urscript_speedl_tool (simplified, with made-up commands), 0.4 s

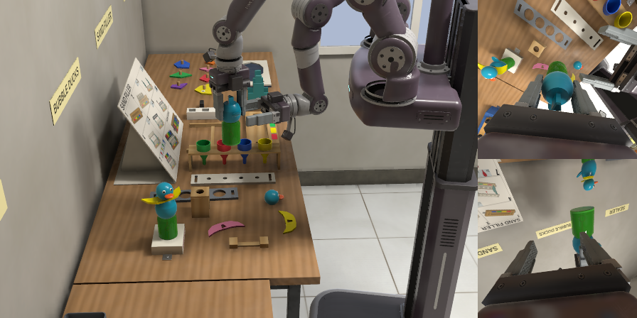R 4 703 1535, -92 0 -38, 38 0 -92, 84. L -31 661 1455, 1 100 0, 89 -1 46, 55. Base. Camera 963, -1 48 88, 100 1 0

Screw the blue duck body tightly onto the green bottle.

right: speedl(in_tool([0.001, 0.108, 0.000, -0.22, 0.00, 0.00]), a=5)
right: rq_move(27)
left: speedl(in_tool([0.001, 0.001, -0.018, 0.00, 0.00, -0.92]), a=5)
left: rq_move(133)
set_base([0.000, 0.000, 0.000])
